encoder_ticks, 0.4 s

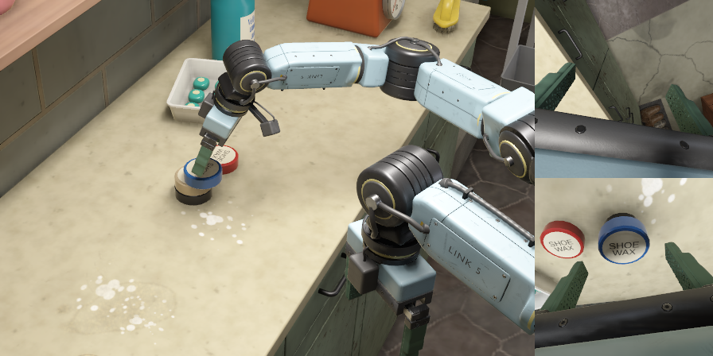R joints -16 81 25 88 -112 84 -141, 375 -668 111, 24 -25 -94, 71 70 0, 94. L joints 116 3 -91 75 115 -97 74, 419 -49 289, 0 0 -100, 0 100 0, 110. Torso joints 307. Camera 881 540 1078, -36 -70 -62, -90 44 2
1871,2972,2338,3052,776,3004,448,94,3368,2081,1017,2903,3358,942,2887,110,307

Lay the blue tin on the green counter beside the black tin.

1875,3003,2248,3018,808,2917,457,94,3368,2081,1017,2903,3358,942,2887,110,307
